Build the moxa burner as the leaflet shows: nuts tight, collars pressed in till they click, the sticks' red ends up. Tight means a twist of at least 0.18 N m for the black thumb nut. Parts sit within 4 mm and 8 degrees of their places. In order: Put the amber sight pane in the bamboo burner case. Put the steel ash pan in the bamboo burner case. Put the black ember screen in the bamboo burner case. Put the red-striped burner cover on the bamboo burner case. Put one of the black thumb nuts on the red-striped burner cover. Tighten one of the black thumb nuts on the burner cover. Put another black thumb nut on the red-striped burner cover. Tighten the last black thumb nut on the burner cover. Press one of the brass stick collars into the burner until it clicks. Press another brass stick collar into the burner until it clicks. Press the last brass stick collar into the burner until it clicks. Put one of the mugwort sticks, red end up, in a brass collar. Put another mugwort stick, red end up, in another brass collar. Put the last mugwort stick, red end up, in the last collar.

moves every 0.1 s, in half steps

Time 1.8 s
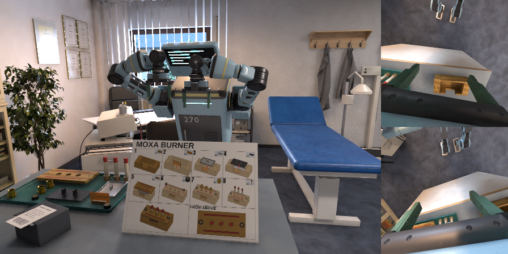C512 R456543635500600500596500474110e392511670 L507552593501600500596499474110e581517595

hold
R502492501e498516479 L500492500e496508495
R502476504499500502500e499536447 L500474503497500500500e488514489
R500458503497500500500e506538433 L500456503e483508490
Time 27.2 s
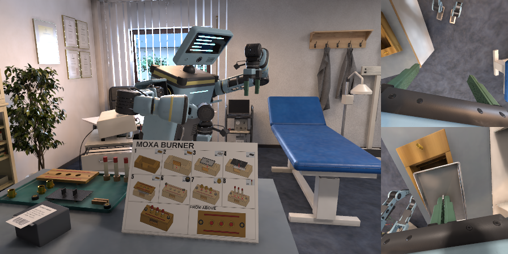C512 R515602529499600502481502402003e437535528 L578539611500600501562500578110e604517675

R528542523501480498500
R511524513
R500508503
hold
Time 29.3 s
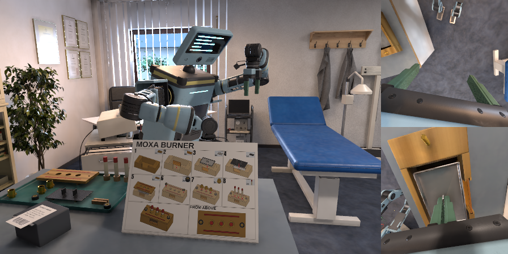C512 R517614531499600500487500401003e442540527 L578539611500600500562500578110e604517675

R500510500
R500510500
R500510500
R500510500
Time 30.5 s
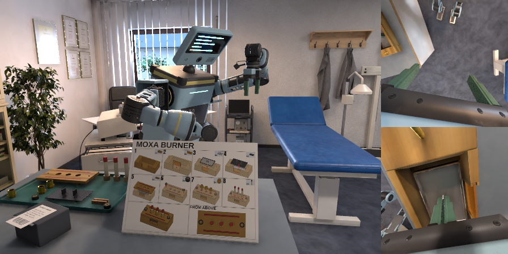C512 R517622531499600500487500401003e444543527 L578539611500600500562500578110e604517675

R499510502
R499508502
R500510500e507498500
R500508500
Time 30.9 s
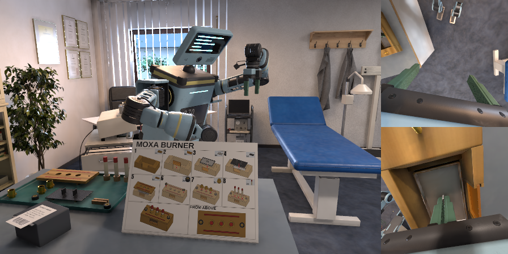C512 R516624531499600500487500401003e444543527 L578539611500600500562500578110e604517675

R500504500
R500506500
R500504500
hold
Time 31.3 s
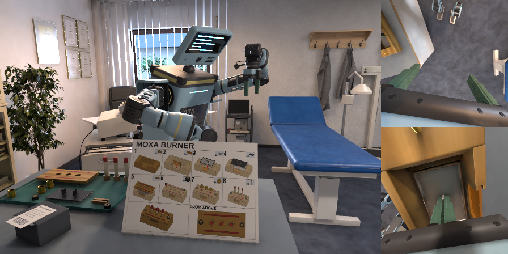C512 R517625531500600500487500401003e445543527 L578539611500600500562500578110e604517675

hold
R500500500500500500500
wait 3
R500500500500500500517
hold
hold
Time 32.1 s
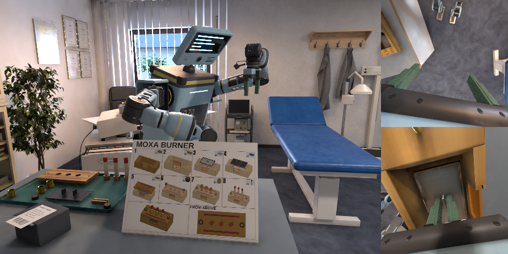C512 R517625531500600500487500401020e444543527 L578539611500600500562500578110e604517675

hold
hold
hold
R500482500499500502500
R500464500
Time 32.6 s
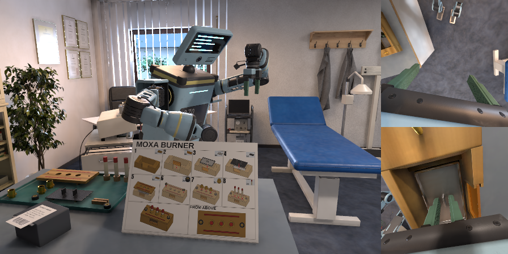C512 R517622531499600499487499401020e444543527 L578539611500600501562500578110e604517675

R500452500
R498450499
R492446497500504500500
R480446498502510501500
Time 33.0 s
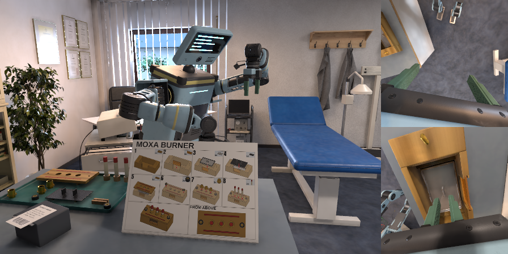C512 R515611531499600499484499401020e441539528 L578539611500600500562500578110e604517675

R453442493500518500500
R427444489500524500505
R409452486500528500500
R403464484502532501509
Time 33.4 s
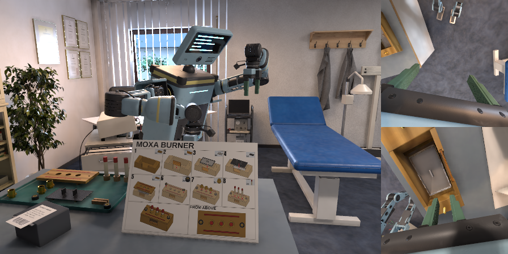C512 R498600528500600499466499406032e425538532 L578539611500600500562500578110e604517675

R398476484502534501500
R397482485499534502508
R396488484499534502500
R396492484499534502509
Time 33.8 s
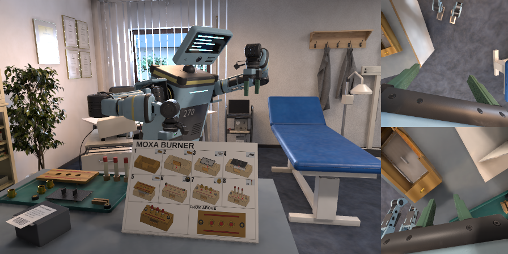C512 R476596524499600499443499418048e404540543 L578539611500600500562500578110e604517675

R396498484500536500500e424522564
R398500484500536500508e431524569
R400504485500536500500e441524568
R400506485500536503507e448520566
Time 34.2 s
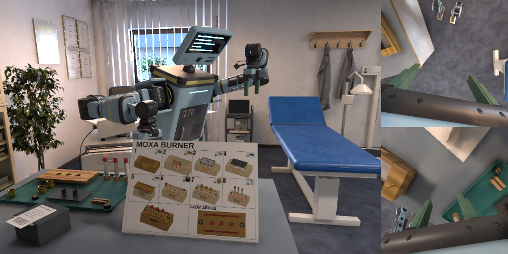C512 R453597521500600500422500437064e388545558 L578539611500600500562500578110e604517675

R398508484500536503500e457518563
R401510483499536502504e464514560
R398514484499536502500e467512560
R398514484500536500500e472512556
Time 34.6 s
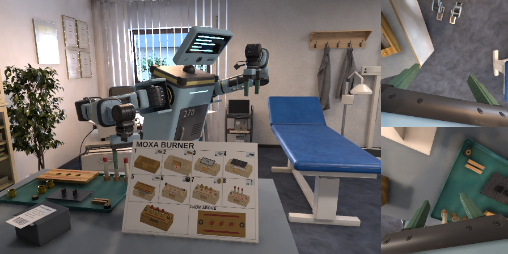C512 R431599517499600500408499460069e380549571 L578539611500600500562500578110e604518675

R399516486500536500500
R397522485499536502500
R398520484497534500500e485508541
R397524485499534502500e489508532
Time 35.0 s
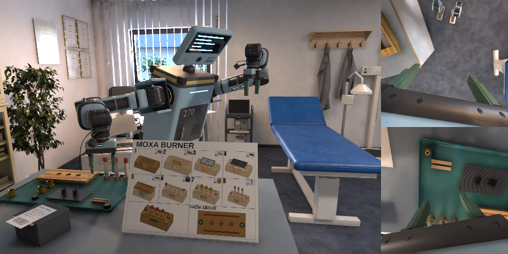C512 R409604513500600500401500487069e375550582 L578539611500600500562500578110e604517675

R400528485499534502500e492508524
R400530485499532502500e496508516
R402536486500530500500e499508509
R409538486499526502500e502512501
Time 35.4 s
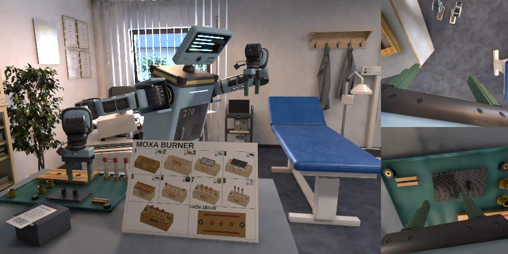C512 R387611510500600500401500511069e374552585 L578539611500600501562500578110e604517675

R429534489499520502500e502508501
R454528492499514502500e502506497
R476516495499508502500
R494506498
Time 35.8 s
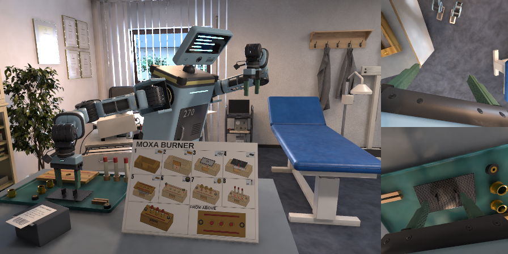C512 R378616508499600500402499520069e375554585 L578539611500600500562500578110e604517675

hold
hold
R498510506500498497500
R495520511
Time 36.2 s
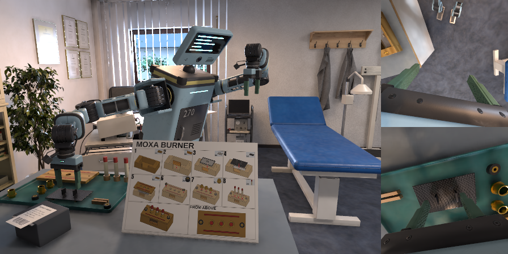C512 R378618509500600500402500519069e374554585 L578539611500600500562500578110e604517675

R494524508
R498522503
R500522500
R502520501
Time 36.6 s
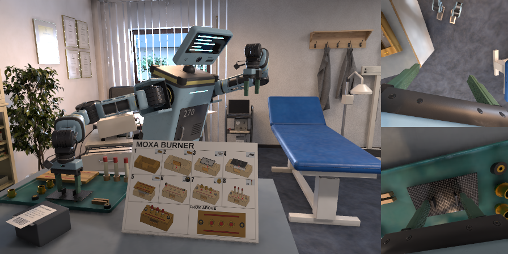C512 R378623510500600500402500519069e374555586 L578539611500600500562500578110e604517675

R500512500
hold
hold
hold
R500500500500500500474
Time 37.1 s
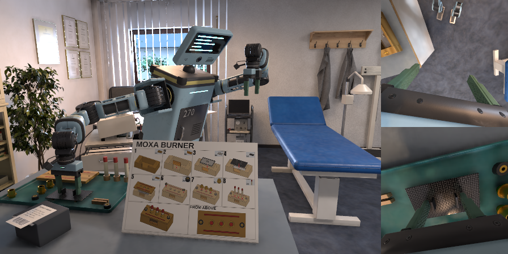C512 R378624510500600500402500519069e375556586 L578539611500600500562500578110e604517675

hold
hold
hold
hold
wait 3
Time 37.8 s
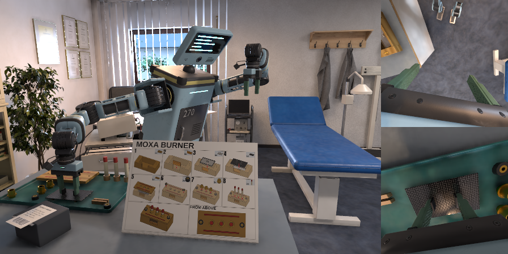C512 R378624510500600500402500519053e375556586 L578539611500600500562500578110e604517675

R504478501e499500502
R513454502e496492505
R532434503e494482508
R551426507500498500500e495478504
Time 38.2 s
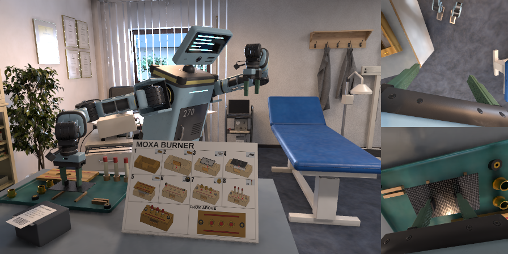C512 R382613510500600499402500519053e374554587 L578539611500600501562500578110e604517675

R569426507e497482500
R579432510e500486493
R586438510e502488487
R591446511501498498500e504490481
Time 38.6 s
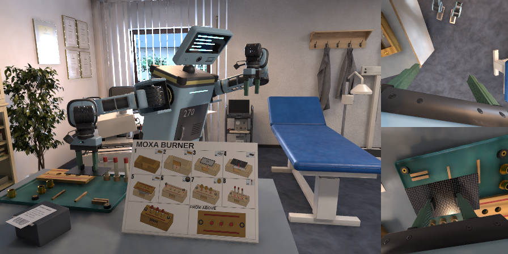C512 R400598513500600499402500518053e374550586 L578539611500600500562500578110e604517675

R595454512e507488473
R598460514e507472470
R600468515e511468461
R603470515501498498500e516482454
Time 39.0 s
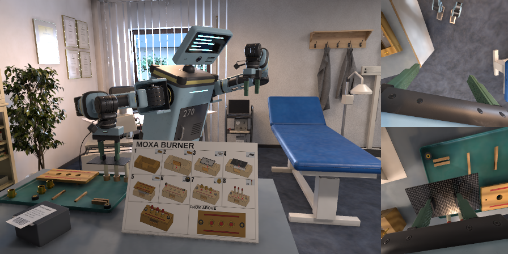C512 R421590516500600499401500517053e375545579 L578539611500600500562500578110e604517675

R602476512e524492446
R604480513500498500500e530494441
R603484515500498500500
R604486516
